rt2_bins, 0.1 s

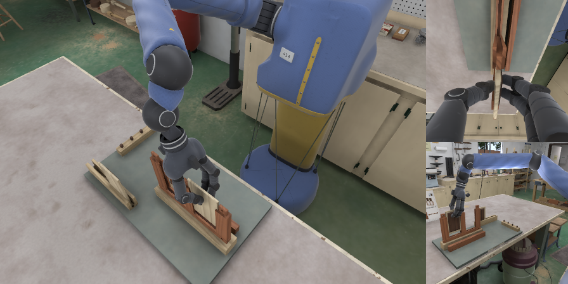R 859 91 242, -1 35 -94, -100 4 3, 7, tips 0 -13 176, 15 16 177, -15 16 177. Base. Camera 1107 356 890, -48 -42 -77, -63 77 -3

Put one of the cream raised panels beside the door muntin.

0 128 128 122 128 128 128 255 128 128 128 128 128 128 128 128 128 128 128 128
